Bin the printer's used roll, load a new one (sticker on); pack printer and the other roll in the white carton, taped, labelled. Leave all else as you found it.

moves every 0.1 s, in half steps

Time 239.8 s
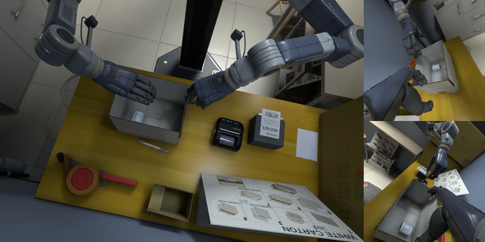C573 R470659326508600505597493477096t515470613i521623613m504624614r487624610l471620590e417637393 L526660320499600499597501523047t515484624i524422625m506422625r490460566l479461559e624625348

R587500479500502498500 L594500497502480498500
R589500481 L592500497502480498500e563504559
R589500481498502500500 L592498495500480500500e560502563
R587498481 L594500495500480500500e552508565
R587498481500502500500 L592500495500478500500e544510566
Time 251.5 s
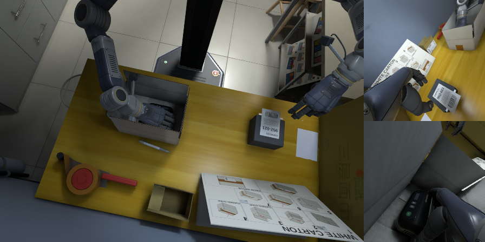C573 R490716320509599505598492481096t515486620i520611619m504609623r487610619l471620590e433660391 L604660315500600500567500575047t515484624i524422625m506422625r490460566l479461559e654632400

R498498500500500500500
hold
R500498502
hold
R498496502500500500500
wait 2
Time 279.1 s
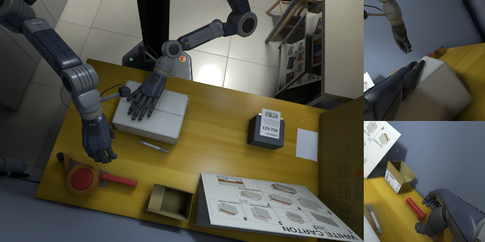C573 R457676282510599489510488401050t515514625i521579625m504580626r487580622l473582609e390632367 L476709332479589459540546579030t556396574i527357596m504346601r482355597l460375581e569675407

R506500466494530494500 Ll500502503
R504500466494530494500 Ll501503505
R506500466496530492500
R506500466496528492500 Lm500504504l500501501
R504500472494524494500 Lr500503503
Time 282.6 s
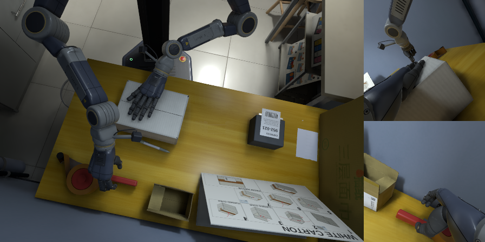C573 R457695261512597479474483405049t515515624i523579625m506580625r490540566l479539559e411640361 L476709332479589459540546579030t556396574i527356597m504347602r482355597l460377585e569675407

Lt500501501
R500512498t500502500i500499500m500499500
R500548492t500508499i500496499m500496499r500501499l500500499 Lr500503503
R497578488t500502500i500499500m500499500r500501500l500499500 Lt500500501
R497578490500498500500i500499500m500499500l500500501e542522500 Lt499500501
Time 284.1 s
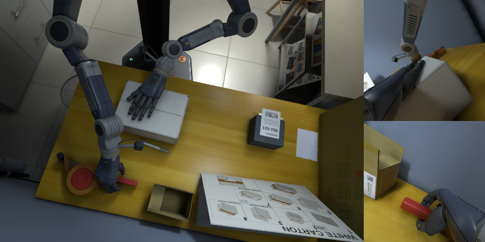C573 R457716259513597479475483405037t515520624i523572625m506572625r490541566l479539560e423647362 L476709332479589459540546579029t556396574i527357597m504347602r482355597l460377585e569675407

Rt500504500i500495500m500495500
Rt500504500i500495500m500495500 Lt500501501
Rt500504500i500495500m500495500 Li500502502
Rt500504500i500495500m500495500 Lt500501501i500503503
Rt500504500i500495500m500495500
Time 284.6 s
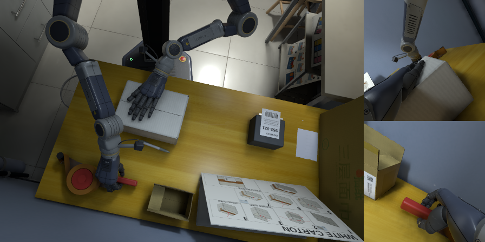C573 R457716259513597479475483405024t515526624i523565625m506565625r490541566l479539560e423647362 L476709332479589459540546579029t555396574i527356597m505347602r483355597l460377585e569675407

Rt500504500i500495500m500495500 Lt500500501m499504505
Rt500504500i500495500m500495500 Lt499500501
Rt500502499i500499499m500499499 Lt500501501r499503503
Rt501516496i499493498m500494497r500500498l500500498
Rt503528490i498488495m499489494r500500497 Lm500504504
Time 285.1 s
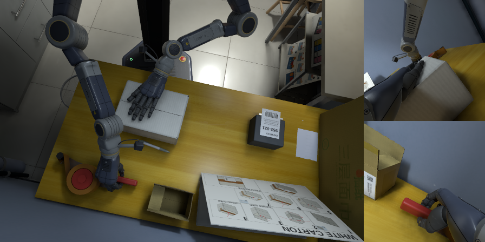C573 R457716259513597479475483405019t515528624i524562625m506562625r490541566l479539560e423647362 L476709332479589459540546579029t554396574i527357597m505346602r482355597l460377585e569675407

Rt504533486i497484494m499485493l501500497 Lt499500501
Rr500500497 Lt500500501
Rt504532486i497482493m499484492r500500497l501501497 Lm499504505
Rt504531487 Lt501501501
Rr500500497l500500498
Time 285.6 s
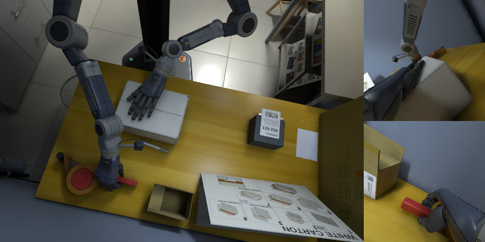C573 R457716259513597479475483405016t515530624i523562625m505562625r490541560l479540555e423647362 L476709332479589459540546579030t555396574i527356597m504346602r482355597l460377585e569675407

Rl500500498
Rr500501497l500500498 Lm500505506
hold
Rr500501497l500501498 Lm500506506
Lm499504504
Lm499507507
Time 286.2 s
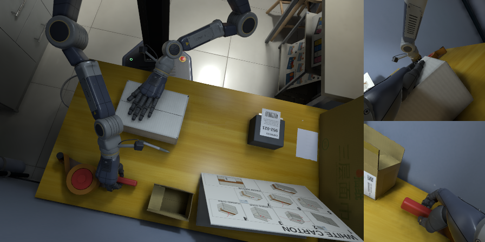C573 R457716259513597479475483405016t515530624i523562625m505562625r490542557l478541552e423647362 L476709332479589459540546579029t555396575i527357597m504347602r482355597l460377585e569675407

Rt504531487r500501499l500501499 Lt501500500m499504504
Lm500503503r500502504
hold
Lm500504504
R496488502 Lt500501501r500501502
R490456505504500502500
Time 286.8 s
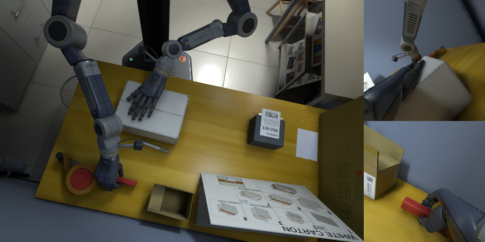C573 R456714259512597480475484405016t515531624i523562625m504562625r490542556l478542551e422647362 L476709332479589459540546579029t556396574i527356597m504346602r482355597l460377585e569675407

R482426505508500506500 Lt499501501r501503503
R478412507511500509500 Lr500503504
R478412509511500511500e473452487 Lt499500501r500502502
R476414509513498515500 Lt502501501
R474416509515498521500 Lr500501501
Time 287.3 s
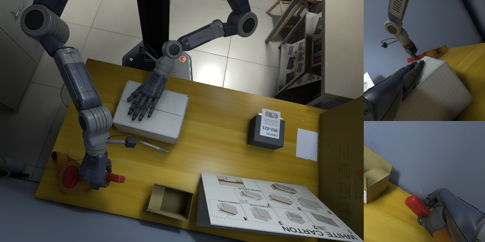C573 R449692261502600491477491403016t515530624i523561625m504562625r490542556l478542551e413636359 L476709332479589459540546579029t555396574i527357597m504347602r482355597l460377585e569675407

R474418509516500527500 Lt499500501r500501501
R473422512516502531500t502531487m501482492r499501499 Lt499500501r500502502
R471424512518502533500 Lr500503503l500501501
R469428512518502533500 Lt500501501r500502502
R471436512514500535500 Lr500503503
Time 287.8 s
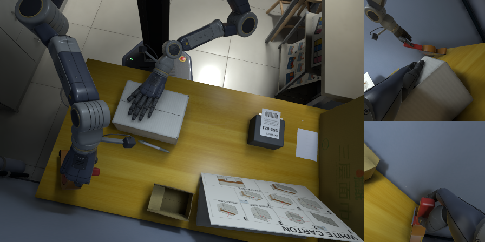C573 R441673264477597505477500403016t514531624i523560625m507563627r489543556l478542551e418623356 L476709332479589459540546579029t555396574i527356597m504347602r482355597l460377585e569675407

R471444516510498536500i498484494m498481489e522460495 Lm500504505l500500499
R477450521504494528500 Lt499500501l500499499
R483454527499488518500 Lt501501501l500500499
R486456537494480504500
R492458544490472493500 Lt499500501l500501501
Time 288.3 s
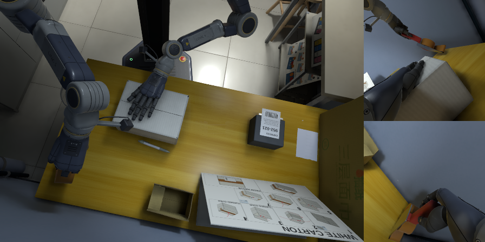C573 R435660270458591503487497401016t514530624i523561625m504562626r489543556l478542551e410616357 L476709332479589459540546579030t554396574i527356597m504346602r482355597l460377585e569675407

R497460548487470487500 Lt500501501m499504504
R501460548487468487500
R503462548487468487500e418500545 Lt499500501
R501462548487468487500 Lt499500501
R501460548487468485500
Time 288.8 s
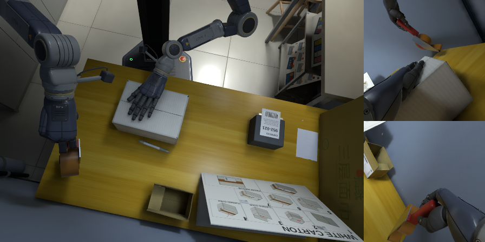C573 R434649284474594479519483403016t515530624i523561625m504562626r489543556l478542551e384616369 L476709332479589459540546579029t554396574i527356597m504346602r482355597l460377585e570675407

R501460548487466485500 Lt499500500m500504505
R501460546487466485500 Li500503503r501503503
R500460544487468487500
R500462544487468487500e457518554 Lt498500501m500504504l501500500
R501462546487468485500e461522556 Lm500503503r501503504
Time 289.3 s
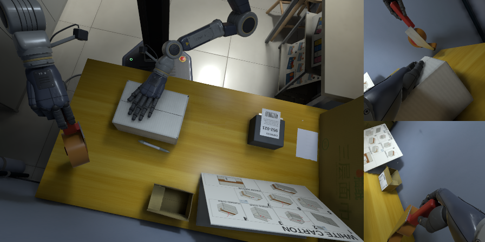C573 R435639296496593463544469416016t515530624i523561625m504562626r489543556l478542551e369621384 L476709332479589459540546579029t552395574i527357597m504346602r482355597l460377585e569674407

R499462546487468485500e465528556 Lt497499501m500503504r500504504
R498462544487468485500e473532552 Lt497499501m500504504r500503504
R500462544487468485500e479538549 Li500503504
R500462544485468485500e486540543 Lt499501500m500504504r501503504
R500462544485468485500e492546538 Lm500504504
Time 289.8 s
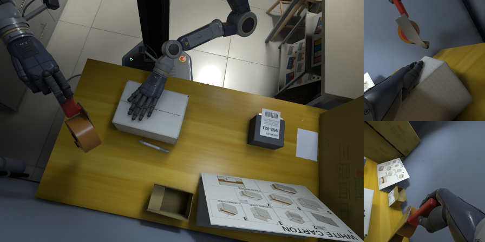C573 R435630308521587455561452437016t515531624i523561625m504562626r489543556l478542551e362630398 L476709332479589459540546579028t550395574i527356597m504346602r482355597l461377585e569675407

R498462542485468485500e500548530 Lt501501500l499500500
R498462542487466485500e505548522 Lt502501501i500503503r500503503
R498464544487466485500e511546513 Lt503501501i499503503m500504505
R498464544487468485500 Lt501500501
R502464542487468485500
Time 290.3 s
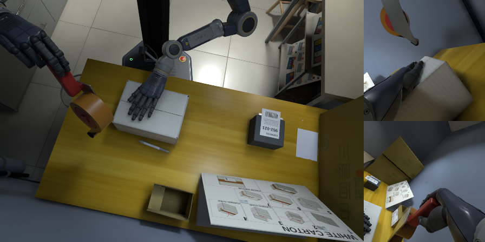C573 R435620320546577455569438464016t515531624i523561625m504562626r489543556l478542551e363642404 L476709332479589459540546579028t552395575i527357597m504346602r482355597l460377585e569675407

R510466541487466485500t501530487m501481490 Lm499504504
R520472537487470485500 Lm500504504
R540482528491480490500
R561492519496488496500e509502481
R581500510e509496475 Lt499501500m500504505
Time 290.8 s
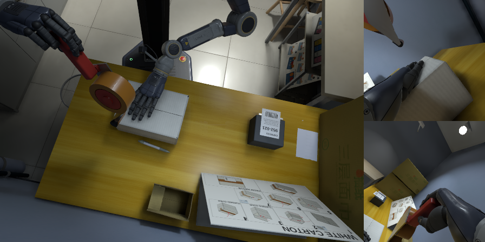C573 R446615328560570461570431482016t515530624i523561625m505562626r489543556l478542551e367647401 L476709332479589459540546579028t552395574i526356597m504346602r482355597l460377585e569675407

R595506507500498500500e510492469 Lt500501500
R601508506e514486463 Lt502502500m500505505
R601508506500500500500e514480459 Lt501501501m500504504
R599506507500500500500e519478453 Lt502500501
R599506507e521470451 Lm499504504
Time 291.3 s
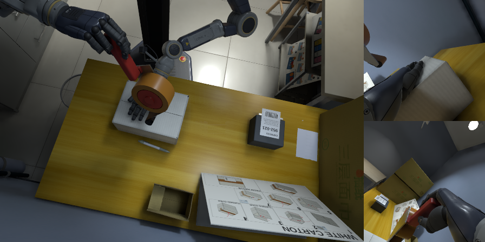C573 R473618329558572463572433482016t514530624i523561625m505562626r489543556l478542551e371642390 L476709332479589459540546579028t552395574i527357597m504347602r482355597l460377585e570675407

R601508508500500500500e527466446 Lt499500500
R601510506500500502500e533460442 Lt500501500
R601512506498500508500e543442436 Lt501501500
R601516506497502518500e552432431 Lt501501501
R599520507497504524500e574432428 Lt501500501m499505505
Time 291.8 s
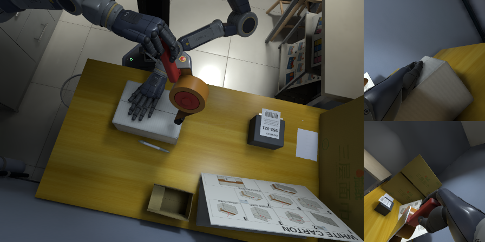C573 R500622331550579463579442481016t514530624i523561625m505562626r489543556l478542551e381627373 L476709332479589459540546579028t551395574i527357597m505347602r483355597l460377585e569675407

R599522507497506526500e590438431 Lt500500501
R598524505498506528500e601440436
R598524505496506528500e613444448 Lt501501500m500505506r500503504
R596524503496506528500e616444462 Lm500506506
R588524503498506528500 Lt502502500
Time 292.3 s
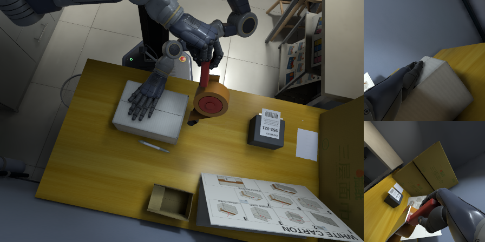C573 R526631333524589461591465478016t515531624i523561625m505562626r489543556l478542551e410610357 L476709332479589459540546579028t551395574i527357597m505347602r483355598l460377585e569675407

R570528500499504526500 Lt500501501m499505506r499502502
R550534495501502524500 Lt500500501m499506506
R534546492505502522500t501530488m500480488 Lt501500501i499503504
R524552491507500522500e554500499 Lt499500500m499505506r499503503
R518554491507500522500 Lt499500500m499505506
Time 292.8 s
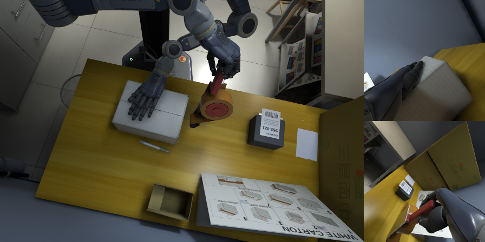C573 R537643332503594466596489476016t514530624i523559625m511562626r489543556l478542551e432607355 L476709332479589459540546579028t550395574i527356597m504346602r482355597l460377585e569675406

R514548491505500520500i498485494m495482490
R508528496503500512500 Lt499500500i499504504r500503503
Rt504532488i498487495
Rm498480489
Li499503503
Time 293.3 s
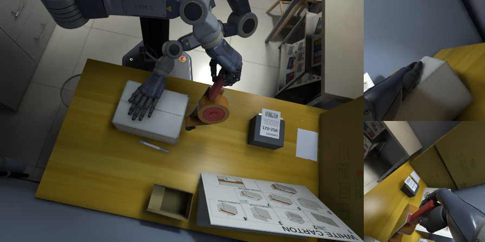C573 R539649331495595468597497476016t513530624i524559625m506562626r489543555l478542551e438608356 L476709332479589459540546579028t548394574i527357597m504347602r482355597l460377585e569675407

Rt505531487i497486494 Lt500500501
hold
R498496500
hold
R498496498498500500500 Lt500500501
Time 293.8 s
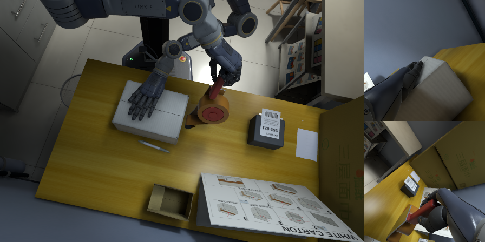C573 R539649331496595468597496476016t515530624i523561625m506562626r489543555l478542551e438608356 L476709332479589459540546579028t549394574i526356597m504346602r482355597l460377585e569675407

Lr500503504
Lt501501500
Lt499500500i500503504m500505505
R509504514494500506500t502526490i499486495m500482490 Lt500501500r501503503
R524514529487500515500t501523492i499487496m500483491 Lt503501500r500502502
